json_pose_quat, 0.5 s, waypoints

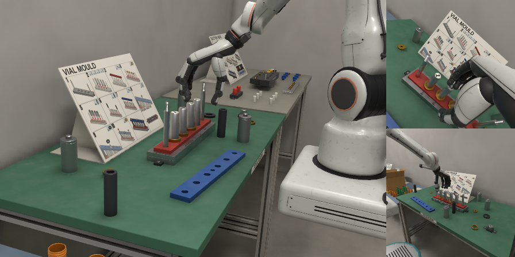R 532 -189 178, 4 3 -100, 97 25 5, 65, tips 21 23 177, 30 110 178, 6 110 178, -17 113 173, -39 115 155. Base. Camera 31 1015 480, 38 -88 -30, -91 -41 5
{"arm": {"position": [0.532, -0.189, 0.178], "rotation": [0.004, 0.611, 0.791, 0.025], "gripper": 0.065, "thumb": [0.021, 0.023, 0.177], "index": [0.030, 0.110, 0.178], "middle": [0.006, 0.110, 0.178], "ring": [-0.017, 0.113, 0.173], "little": [-0.039, 0.115, 0.155]}, "base": [0.000, 0.000, 0.000]}

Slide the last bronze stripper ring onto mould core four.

{"arm": {"position": [0.462, -0.379, 0.150], "rotation": [-0.001, 0.596, 0.803, 0.013], "index": [0.030, 0.109, 0.178], "middle": [0.006, 0.111, 0.178], "ring": [-0.017, 0.111, 0.173], "little": [-0.039, 0.114, 0.155]}}
